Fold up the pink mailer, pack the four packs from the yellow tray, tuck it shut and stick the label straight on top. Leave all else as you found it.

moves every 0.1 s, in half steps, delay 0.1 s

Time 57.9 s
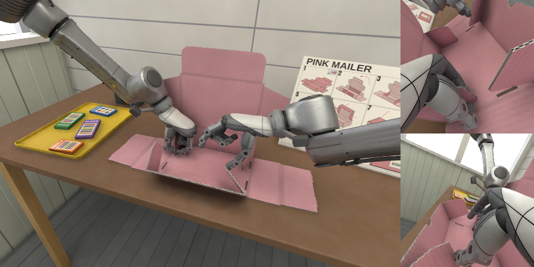C532 R512581356453588499420457542044t512510633i516594635m507547580r489543572e579508281 L487604385495600501402495521001t516470620i522455617m507452568r489453560e400499380

R511450495525516470500 Lt502474494
R506472498516510483500 Lt502474494
R502492501 Lt502474494
Lt502474494
R501502504 Lt502474494
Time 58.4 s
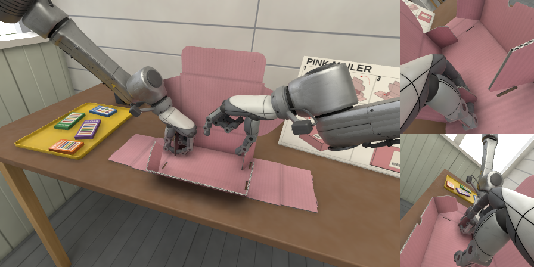C532 R515572356470594516417466544046t512508633i516594635m507547580r489543572e586496271 L487604385495600501402495521001t516470620i522455617m507452568r489453560e400500380

Lt502474494
Lt502474494
Lt502474494
R515506502499504498500t501503497i501496497 Lt502474494
R540516501499512496500t502506493i501493493 Lt502474494
R563524503500520494500t502509490i500491490 Lt502474494
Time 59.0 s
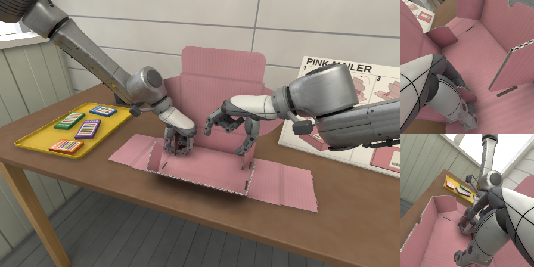C532 R516572356471594517417466545044t512509632i516593634m507547580r489543572e586496271 L487604385495600501402495521001t516470620i522455617m507452568r489453560e400499380

R580528502500524492500t502509492i500491492 Lt502474494
R588530502499526490500t500507500i500494500m500500499r500500499 Lt502474494
R590532503501528489500t500498502i500500499m499500500 Lt502474494
R590532503501528489500t500499499i500499499 Lt502474494
R588532504501528489500t500500497 Lt502474494
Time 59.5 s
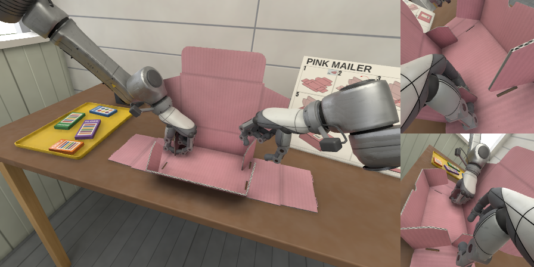C532 R538580357482596522427472563028t514520625i517581626m507547580r489543571e589497261 L487604385495600501402495521001t516470620i522455617m507452568r489453560e400499380

R588532504501528489500t501503497 Lt502474494
R588532504499528490500t500505500i501493498m501500499 Lt502474494
R585538500499526490500t500514498i502485495m501500496r500500497 Lt502474494
R580548498500522492500t500501500i500501500m501500500r500500501 Lt502474494
R565554496500514494500i499507502r500500501 Lt502474494
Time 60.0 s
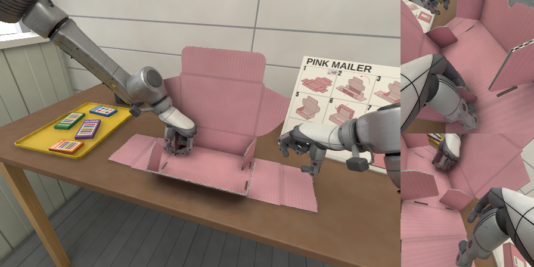C532 R563589357497597524443478579020t515524622i518573622m507547579r489543570e589501254 L487604385495600501402495521001t516470620i522455617m507452568r489453560e400499380

R544552496m500500502 Lt502474494
R524548495 Lt502474494
R508542498t500499500 Lt502474494
R499528502t500499500 Lt502474494
R491514505 Lt502474494
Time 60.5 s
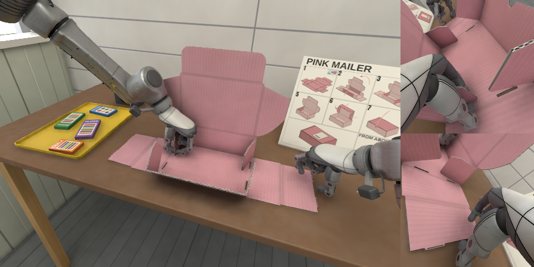C532 R575601355501597524448479583025t515522622i517580624m507547580r489543571e587512252 L487604385495600501402495521001t516470620i522455617m507452568r489453560e400499380

R487506506 Lt502474493
R483506507 Lt502474493
R487502506 Lt502474494
R490496503t500500501 Lt502474494
R498496501 Lt502474494
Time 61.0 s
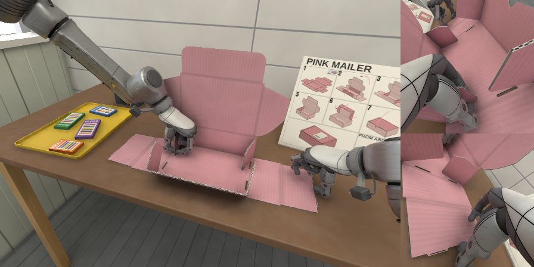C532 R573602356501597524448480583028t515520622i517580624m507547580r489543571e586512253 L487604385495600501402495521001t516470620i522455617m507452568r489453560e400500380

R508498498t500502501 Lt502474494
R512502497t500503500 Lt502474494
R508510500 Lt502474494
R499512502t500500499 Lt502474494
R491508505 Lt502474493
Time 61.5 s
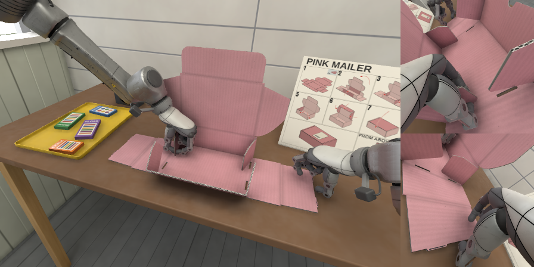C532 R574602356501597525448479583026t515522622i517580624m507547580r489543571e586512252 L487604385495600501402495521001t516470620i522455617m507452568r489453560e400500380

R487506506 Lt502474493
R487506506 Lt502474494
R489502505t500500501 Lt502474494
R490494503 Lt502474494
R492486502t500502501 Lt502474494
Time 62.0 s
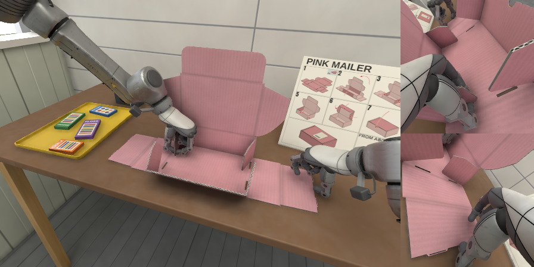C532 R573602356501597524448480583028t515520621i517580624m507547580r489543571e586512253 L487604385495600501402495521001t516470620i522455617m507452568r489453560e400500380

R494478502 Lt502474494
R493474504t501504500 Lt502474494
R491470505t501504500 Lt502474494
R489466505t501505499 Lt502474494
R485462506t501506499 Lt502474494
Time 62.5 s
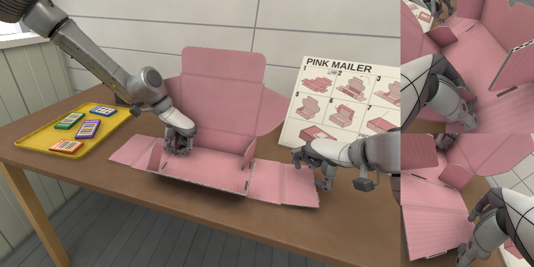C532 R572597356501597525448480583029t514518623i517580624m507547580r489543571e588507252 L487604385495600501402495521001t516470620i522455617m507452568r489453560e400499380

R481458507 Lt502474494
R477456509t501506499 Lt502474494
R472454510 Lt502474494
R468450511t501506498 Lt502474494
R461450515501500502500t501506498 Lt502474494
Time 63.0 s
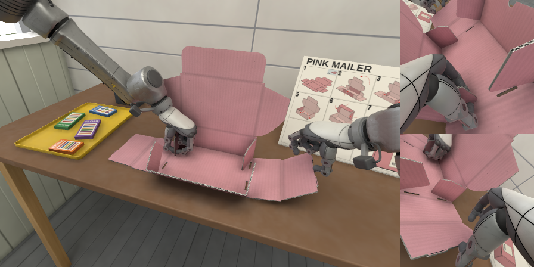C532 R567585358501597525448480583027t515520623i517580624m507547580r489543571e590497253 L487604385495600501402495521001t516470620i522455617m507452568r489453560e400499380

R455452517 Lt502474493
R451454518 Lt502474493
R447458519 Lt502474494
R444462522 Lt502474494
R442468523t500503500 Lt502474494
